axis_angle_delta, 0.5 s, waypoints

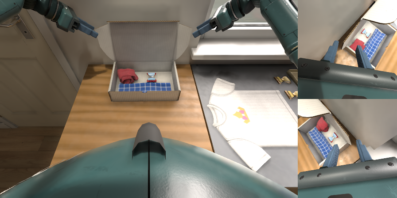R 666 -196 233, 33 62 -71, 88 -47 -1, 45. L 664 223 233, 34 -62 -70, -88 -48 1, 45. Base. Head 0 53. Camera 103 0 529, 60 0 -80, 0 -100 0

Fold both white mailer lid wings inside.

right position: 2.0 5.0 -4.8; rotation: -0.01 0.15 0.99 0.5
left position: 2.0 -3.4 -4.7; rotation: 0.04 0.15 0.99 0.5
base: 0.0 0.0 0.0
